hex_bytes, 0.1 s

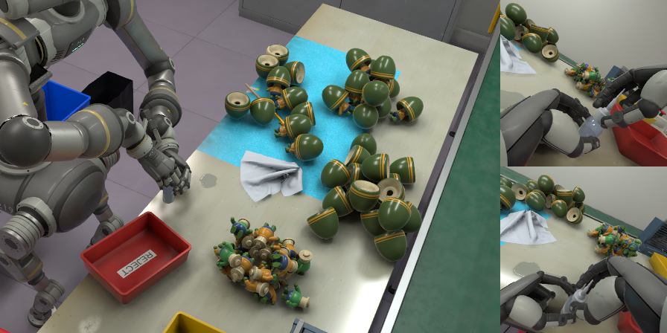R -79 1133 1171, 17 95 26, 83 0 -56, 19, tips 13 24 104, 20 56 105, 5 56 105, -8 34 55, -18 33 49. L -75 1170 1177, -25 26 -93, -96 1 26, 22, tips 14 -21 105, 22 -56 106, 6 -55 106, -9 -36 47, -18 -35 43. Camera 1959, 7 67 74, 99 -11 0

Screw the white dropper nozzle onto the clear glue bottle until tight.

8008008008057FF7EAAA2800800800800800800800800800800800800800800800800800800800800800E9F800800800800800800800800800800800800800800800
